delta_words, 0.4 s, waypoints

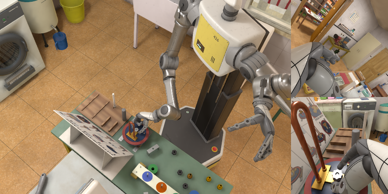R -13 1492 764, -40 80 -45, -75 0 66, 18, tips 15 26 134, 16 75 135, 7 47 79, -11 43 71. L 346 847 392, -81 22 -55, -57 -5 82, 104, tips 9 10 133, 25 -112 135, 6 -113 135, -11 -113 131. Base. Camera 2363, 2 83 55, 100 -3 0

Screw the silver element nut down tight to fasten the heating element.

R left 1 away 2 ccw 24 close 1t500500500i500499500m500500501r500500500 L left 1 up 1 away 2 tipaway 0 B500500500
